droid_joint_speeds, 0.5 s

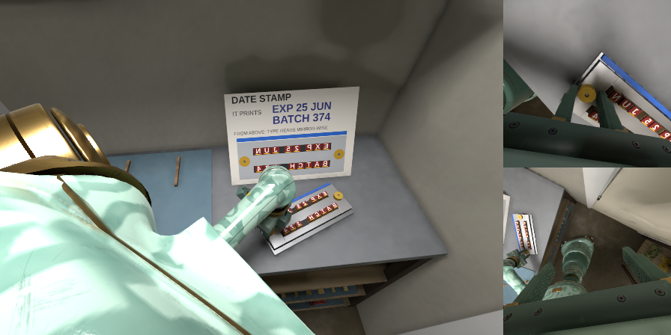R joints 142 42 -119 95 -94 115 -172, 425 -243 568, 3 0 -100, -1 -100 0, 110. L joints -1 0 0 103 44 -125 143, 333 239 49, -1 -1 -100, 99 16 -1, 33. Torso joints 488. Base. Head 46 51. Camera 79 55 700, 44 46 -77, 72 -70 0

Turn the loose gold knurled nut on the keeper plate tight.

[0.00, 0.00, 0.00, 0.00, 0.00, 0.00, 0.00, 0.00, 0.00, -0.08, 0.06, -0.01, -0.10, 0.01, 0.62, 0.70, 0.001, 0.000, 0.000, 0.000, 0.00, 0.00]
